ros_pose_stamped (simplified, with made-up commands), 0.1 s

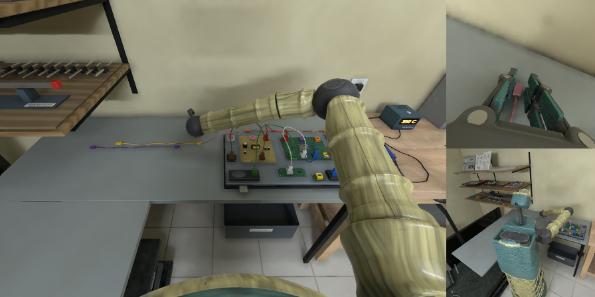R 961 -65 896, 80 -6 -59, -7 -100 0, 24. Base. Head -12 42. Camera 132 -18 1494, 72 -16 -67, -21 -98 0
pose: {position: {x: 0.9615, y: -0.0646, z: 0.8957}, orientation: {x: 0.892, y: -0.033, z: 0.450, w: 0.015}}
gripper: {position: 0.0241}
base: {forward: 0.0000, left: 0.0000, turn_left: 0.000}
head: {pan: -0.217, tilt: 0.739}

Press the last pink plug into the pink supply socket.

pose: {position: {x: 0.9639, y: -0.0643, z: 0.8914}, orientation: {x: 0.892, y: -0.033, z: 0.451, w: 0.015}}
